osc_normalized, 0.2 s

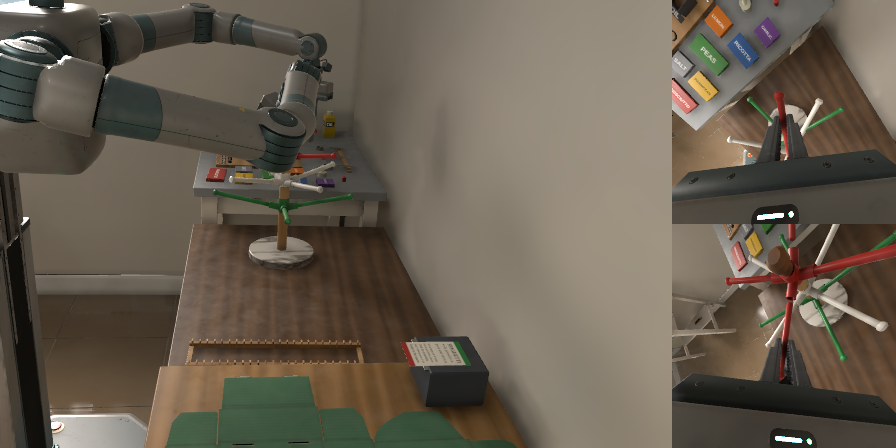R 475 281 332, -31 39 -86, 70 -52 -49, 11. L 603 507 332, 1 1 -100, 87 -50 0, 11. Base. Camera 439 -1296 803, 14 92 -38, 99 -12 8

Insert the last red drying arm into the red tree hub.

[-0.004, -0.016, -0.001, 0.000, 0.000, 0.000, 1.00, -0.004, -0.010, 0.003, 0.000, 0.000, 0.000, 1.00, 0.000, 0.000, 0.000]
